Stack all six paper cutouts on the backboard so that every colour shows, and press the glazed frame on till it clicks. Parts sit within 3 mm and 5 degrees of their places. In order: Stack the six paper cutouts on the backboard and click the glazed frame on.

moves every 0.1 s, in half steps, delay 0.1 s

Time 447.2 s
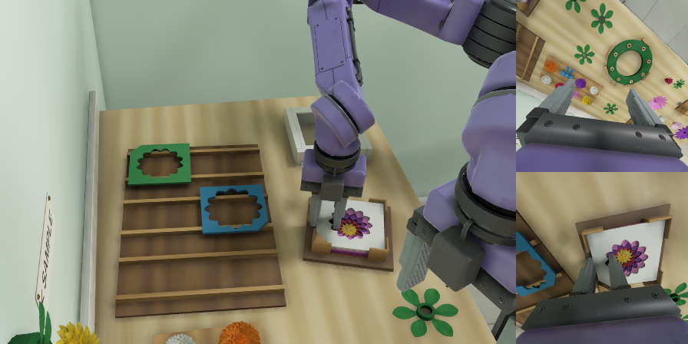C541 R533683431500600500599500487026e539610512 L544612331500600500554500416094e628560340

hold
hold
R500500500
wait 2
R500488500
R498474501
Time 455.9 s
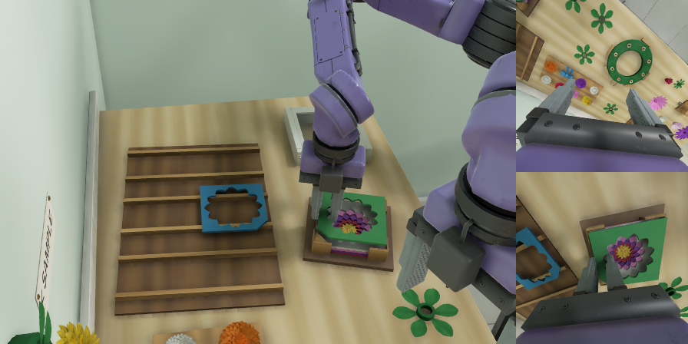C541 R532679431500600500599500487019e540609513 L544612331500600500554500416094e628561340

R500518500
R502514499
hold
hold
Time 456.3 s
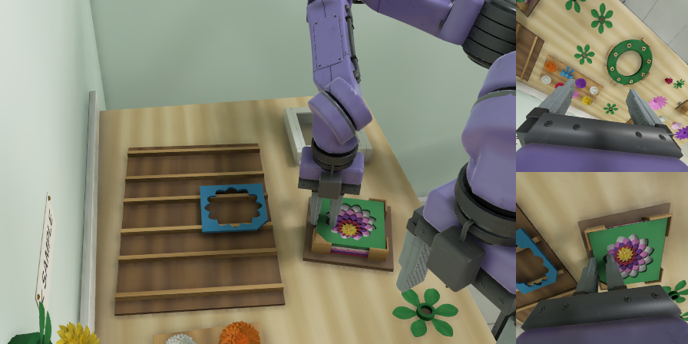C541 R532682430500600500599500487019e539609512 L544612331500600500554500416094e628561340

hold
R500500500500500500507
hold
hold
hold
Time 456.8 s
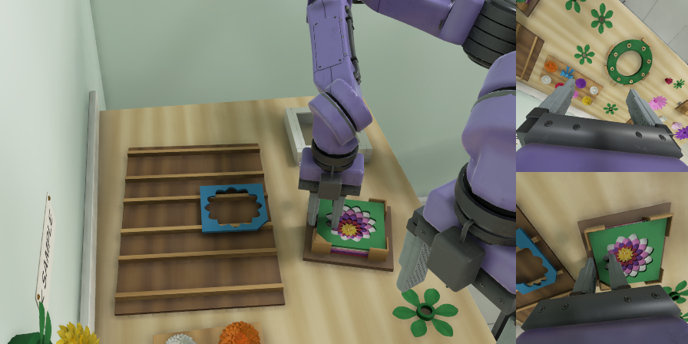C541 R532682430500600500599500487026e539609512 L544612331500600500554500416094e628561340

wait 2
R500488500
R498474501500500500497
R485450504500496500500
R466436513500490500500
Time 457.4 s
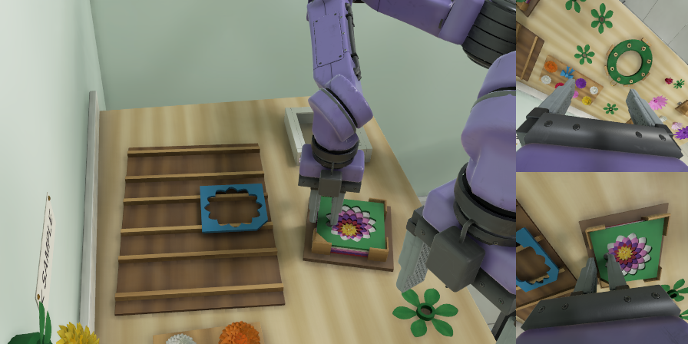C541 R532679431500600500599500487023e539609513 L544612331500600500554500416094e628561340

R430444525500480500500e513502518
R397466536500472500500
R385494541502468499500
R394512539500472500500
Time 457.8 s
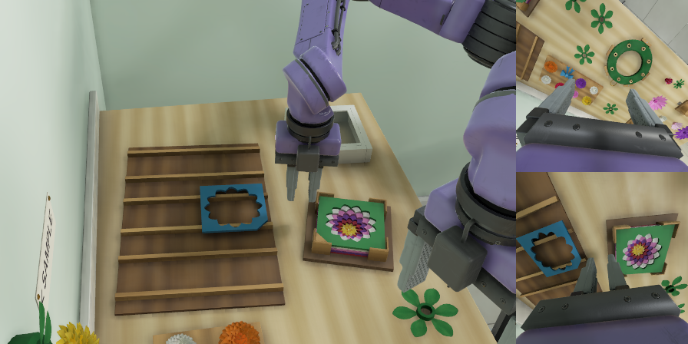C541 R519671435500600499600500499023e541609515 L544612331500600500554500416094e628560340

R425522526501480502500
R456524516501488502500
R482518507
R494510502
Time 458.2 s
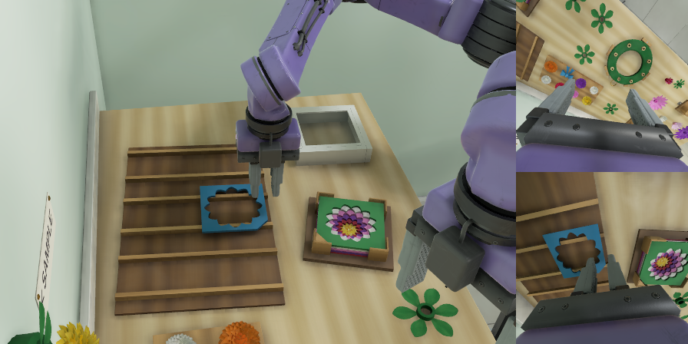C541 R507674439501600500599499510023e541610515 L544612331500600500554500416094e628560340

hold
hold
hold
R500510503
R499522506
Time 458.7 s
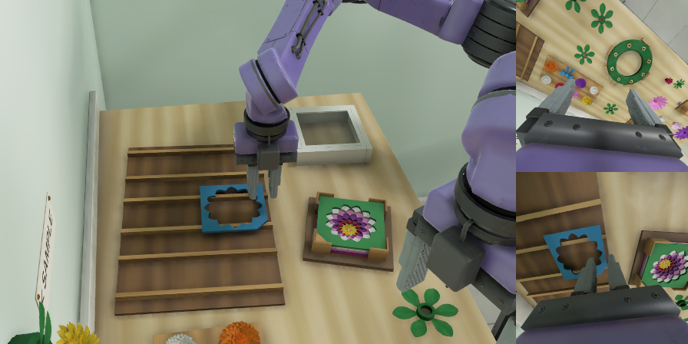C541 R506675439500600500599500511023e541610515 L544612331500600500554500416094e628560340

R498532507
R498538507
R498534504
R500530503
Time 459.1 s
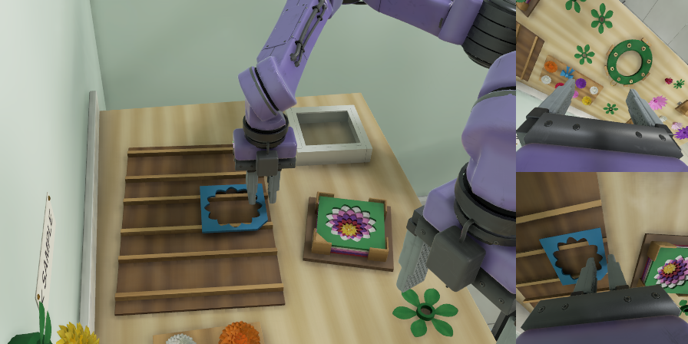C541 R506680440500600500599500511023e541611515 L544612331500600500554500416094e628560340

R500520500
R500512500
hold
hold
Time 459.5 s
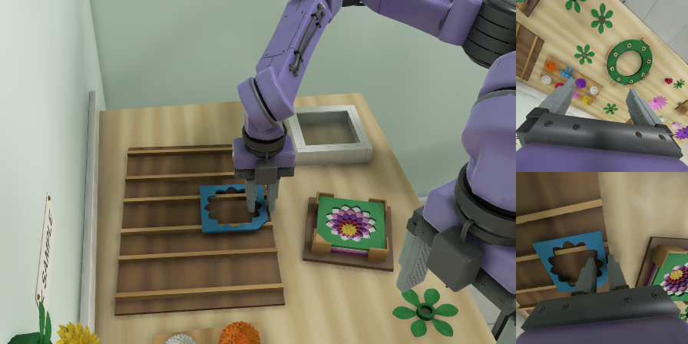C541 R506684440500600500599500511023e540612515 L544612331500600500554500416094e628560340

hold
R503500500500502500497
hold
R500500500500500500497
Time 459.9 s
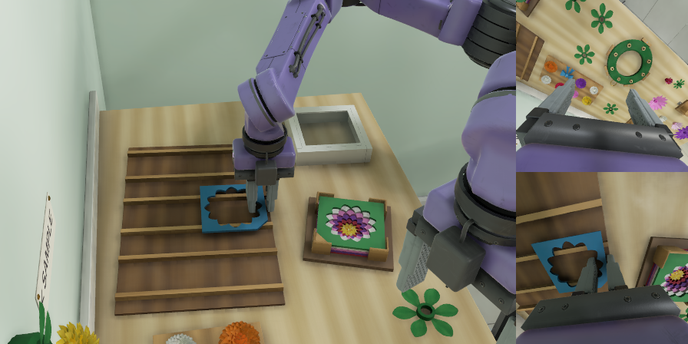C541 R506684440500600500599500510020e540612515 L544612331500600500554500416094e628560340

hold
R500500500500500500497
hold
R500500500500500500497
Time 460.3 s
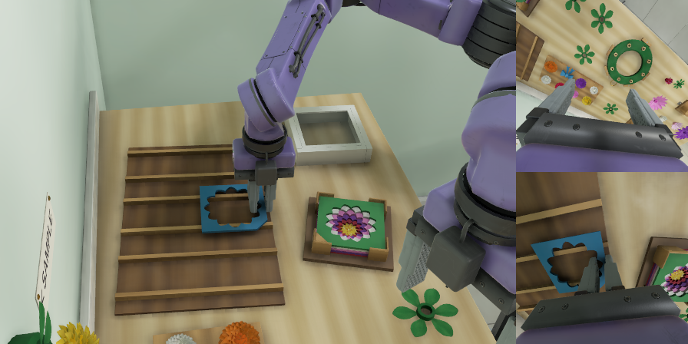C541 R506684440500600500599500510015e540612515 L544612331500600500554500416094e628560340

R500500500
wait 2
R500488500
R503472497500504500500
R514452491500520500500
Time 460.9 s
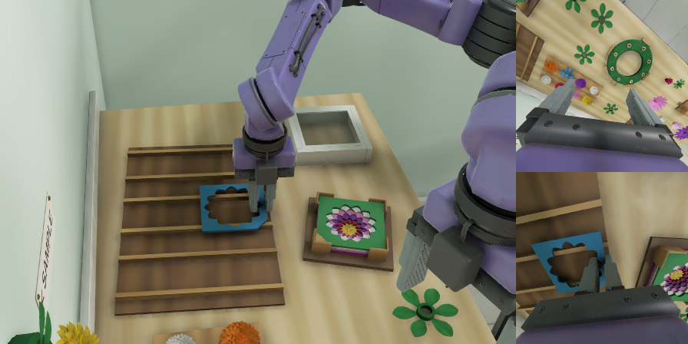C541 R506683440500600500599500510015e540611515 L544612331500600500554500416094e628560340

R527440483500540500500
R542446473500562500500
R553458464500578500500e494490489
R562476459500588500500e491488486
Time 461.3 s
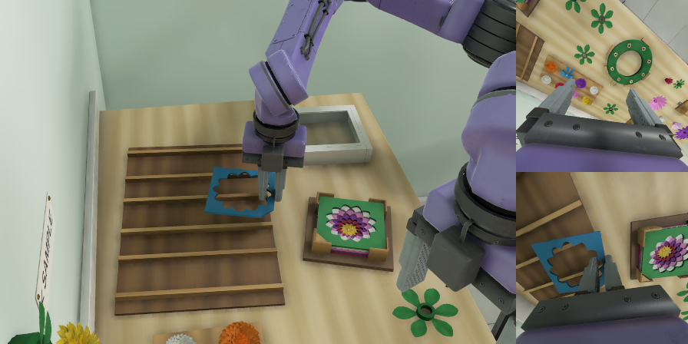C541 R511674437500600500599500485015e541609515 L544612331500600500554500416094e628560340

R564486458500594500500e488486479
R564492458500596500500
R564496458499596498500
R564498458499594498500
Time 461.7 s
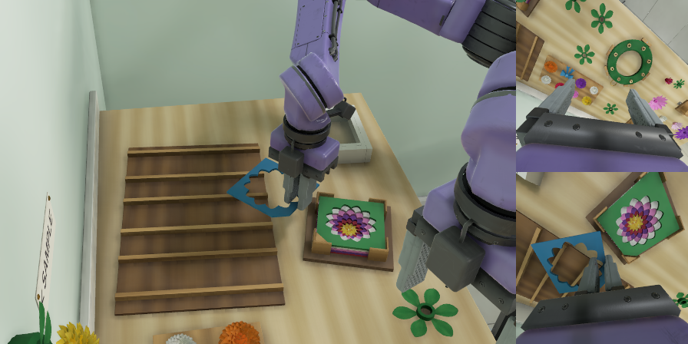C541 R522672430499600500577501436015e539607512 L544612331500600500554500416094e628560340

R564502458499594498500
R564504458500594500500e482474463
R562506459500594500500e481478456
R559510461500588500500
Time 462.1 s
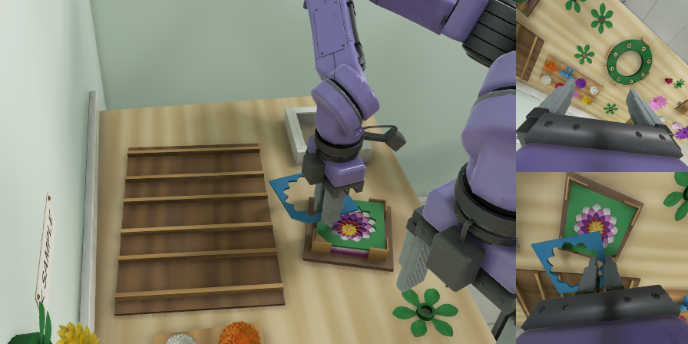C541 R533672423499600500531500405015e537602506 L544612331500600500554500416094e628560340

R553516467499576498500
R536522478499552498500
R519526489499530498500
R507520496
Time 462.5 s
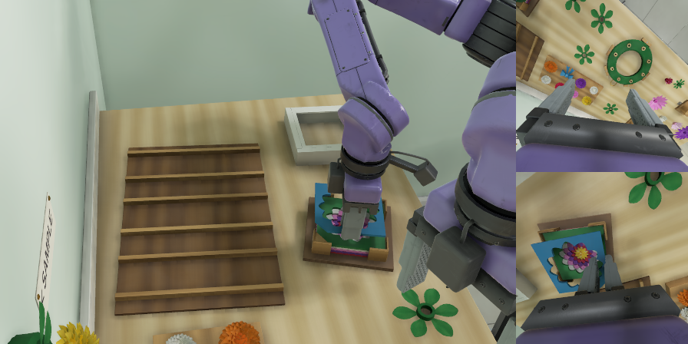C541 R541675418500600500490500400015e534598499 L544612331500600500554500416094e628560340

hold
hold
hold
hold
R502502499
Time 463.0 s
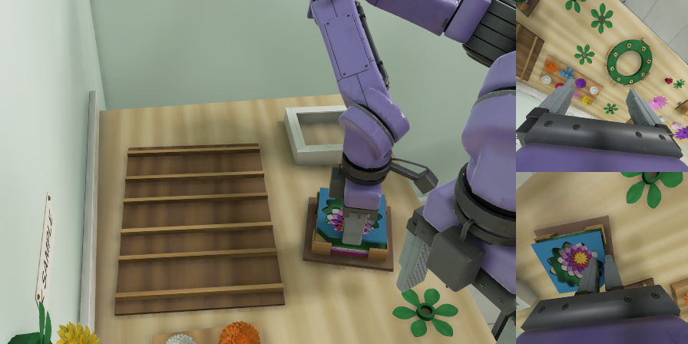C541 R541677417500600500487500401015e533599498 L544612331500600500554500416094e628560340

R502504499
R502508499
R502510499
R500516500
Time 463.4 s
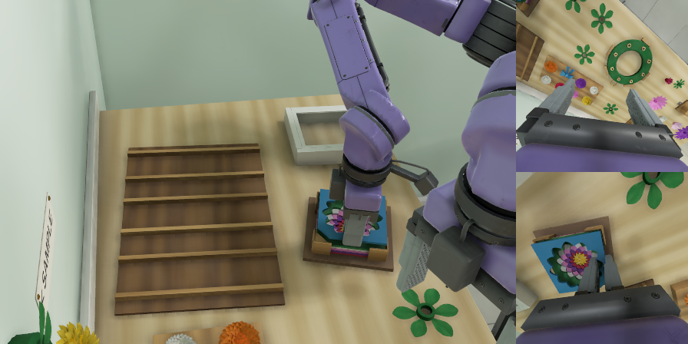C541 R542678417500600500487500401015e533599498 L544612331500600500554500416094e628560340

R500520500
R500518500
hold
hold
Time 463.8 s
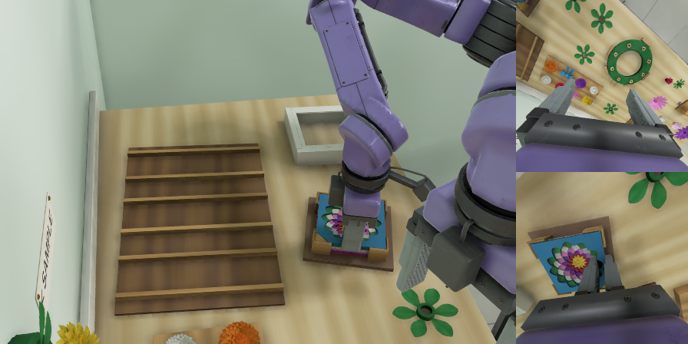C541 R542681417500600500487500401015e533600497 L544612331500600500554500416094e628560340

hold
hold
R500500500500500500507
hold
hold
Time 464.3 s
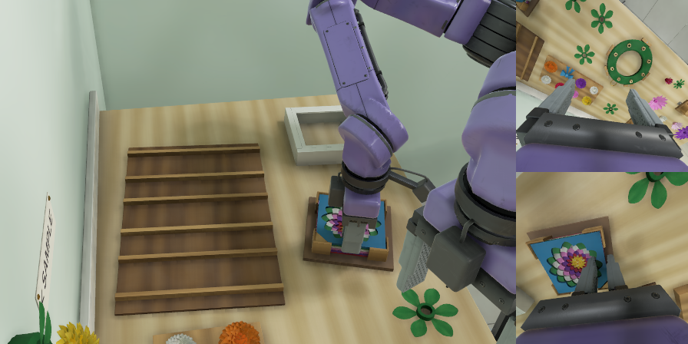C541 R542681417500600500487500401022e533600497 L544612331500600500554500416094e628560340

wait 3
R500488500
R500470503500498500511e506494511
R496442517500488500500e516492531
R492422538500474500500e527498558
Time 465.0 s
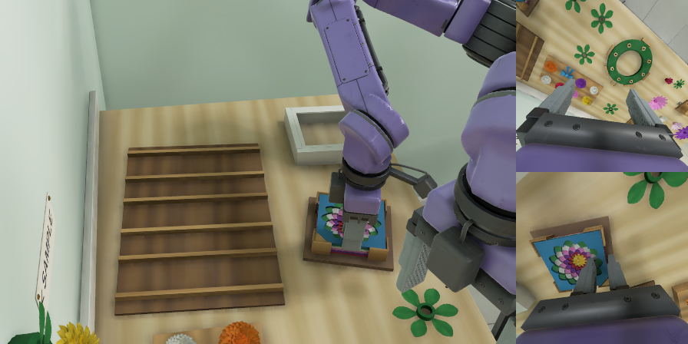C541 R541678417500600500488500401033e533599497 L544612331500600500554500416094e628560340

R483424574500448500500
R476444606500426500500
R470468626501410502500
R468486633503404500500
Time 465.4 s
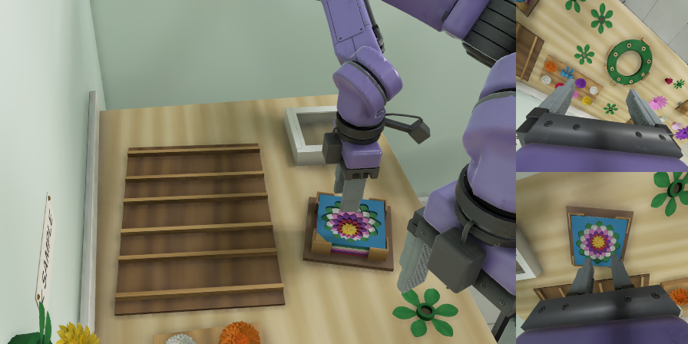C541 R538666430500600499519499402033e540602511 L544612331500600500554500416094e628560340

R469496635503400500500
R469500635503400500500
R469502635503400500500
R469502638503402500500
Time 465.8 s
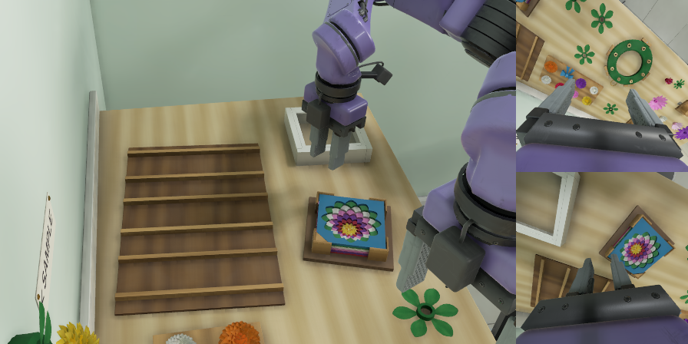C541 R532665453500600499570499429033e557617531 L544612331500600500554500416094e628560340

R469504638503402500500
R468506636503402500500
R470514626503408500500
R474524613503418500500
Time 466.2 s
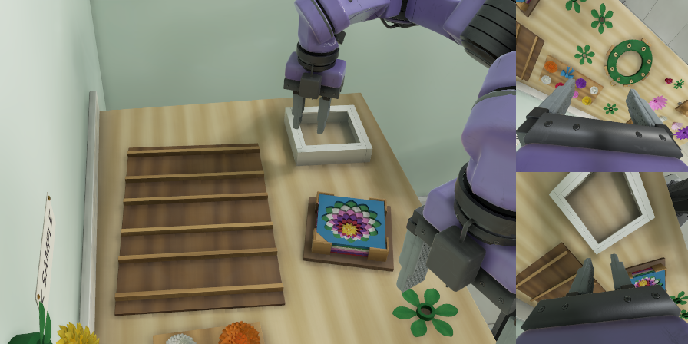C541 R527666476500600499598500478033e576633538 L544612331500600500554500416094e628560340

R482530582503440500500e551546496
R488532551503464500500e533524499
R495524525503482500500e520510502
hold
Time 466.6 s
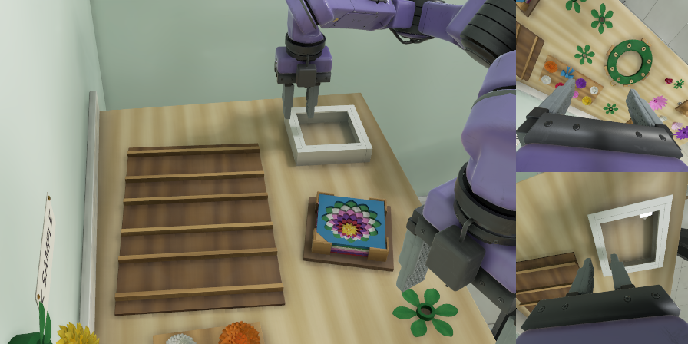C541 R523670489500600500599500511033e586641538 L544612331500600500554500416094e628560340

hold
hold
hold
R501510502500502500500
R500520503
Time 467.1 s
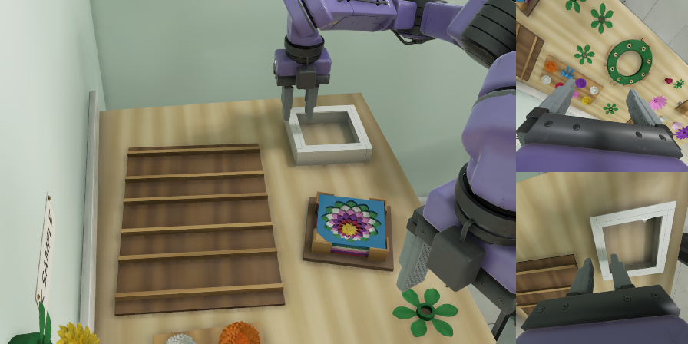C541 R523672490500600500599500513033e587642539 L544612331500600500554500416094e628560340

R500532503
R500536503
R501534502
R501528502
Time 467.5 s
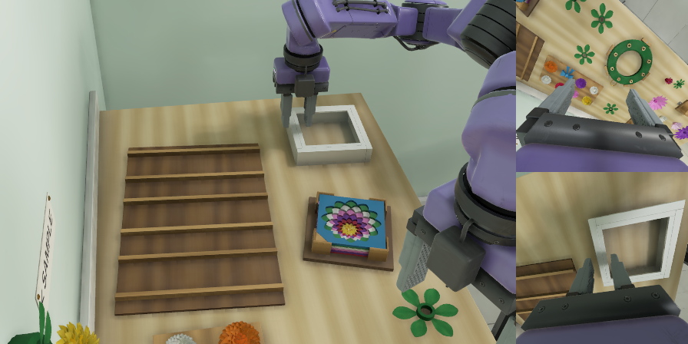C541 R523677490500600500599500513033e588645538 L544612331500600500554500416094e628560340

R500520500
R500512500
R500506500
hold
